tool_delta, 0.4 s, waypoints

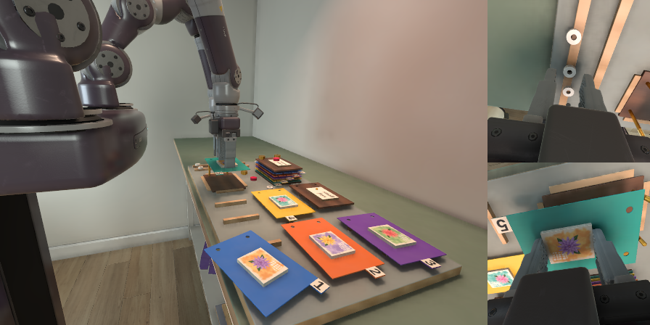R -45 163 620, 1 100 0, -33 0 94, 58. L -90 196 842, 0 100 0, 34 0 -94, 32. Base. Camera 261, 1 26 97, 100 -3 0

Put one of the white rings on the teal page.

R501517501500500501497 L500501518499499501500 B500500500
